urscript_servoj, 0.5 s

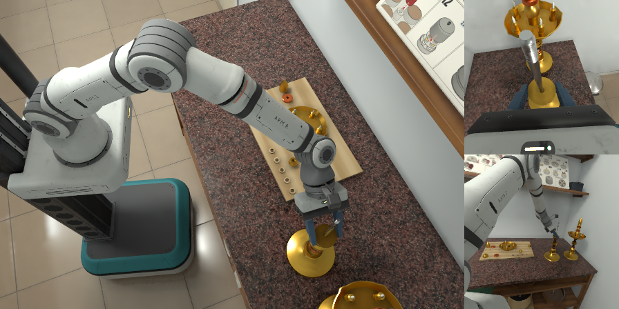R joints 17 47 87 -61 42 -74, 679 -321 209, 14 -65 -75, -98 -22 0, 55. Torso joints 605. Base. Camera 456 -515 1060, 2 45 -89, 100 -8 -2
servoj([0.2923, 0.8150, 1.5102, -1.0635, 0.7276, -1.2844])
rq_move(126)
set_torso([0.605])
set_base([0.000, 0.000, 0.0000])

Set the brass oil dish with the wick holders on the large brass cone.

servoj([0.2853, 0.7991, 1.5216, -1.0592, 0.7346, -1.2849])
rq_move(101)
